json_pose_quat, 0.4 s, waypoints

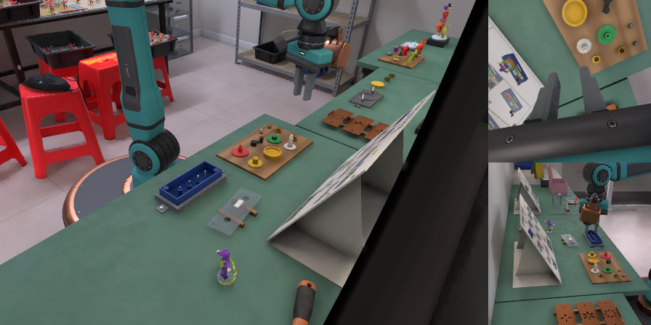R 547 -42 197, 0 -1 -100, -82 57 -1, 26. Camera 668 -917 570, -24 79 -57, 94 33 6
{"arm": {"position": [0.547, -0.042, 0.197], "rotation": [0.003, 0.466, -0.885, 0.005], "gripper": 0.026}}

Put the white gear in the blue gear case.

{"arm": {"position": [0.534, -0.010, 0.077], "rotation": [0.002, 0.583, -0.813, 0.002]}}
